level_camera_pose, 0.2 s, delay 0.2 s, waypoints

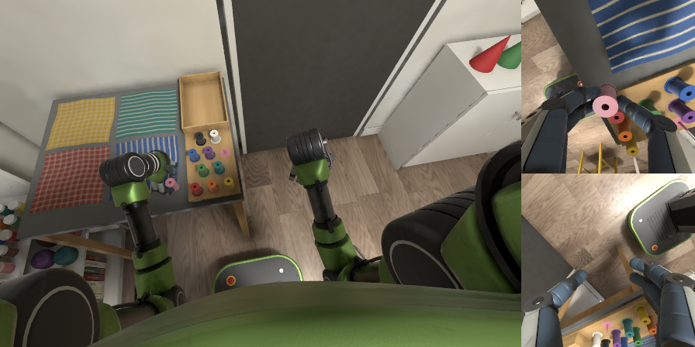R 127 674 355, 0 100 0, -33 0 -94, 60, tips 0 -39 145, 12 38 146, -12 38 146. L -298 708 314, 0 100 0, 30 0 95, 21, tips 0 19 144, 12 -19 147, -12 -21 146. Base. Camera 808, 0 90 44, 100 0 0
R532669339500600500467500406060t500500500i500500500m500500500 L425677328500600500530500595021t500500500i500500500m500500500 B500500500

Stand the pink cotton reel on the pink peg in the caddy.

R532669339500600500467500406061t500499500i500501500m500501500 L441674346500600500530500595008t500483493i500516494m500515495 B500500499
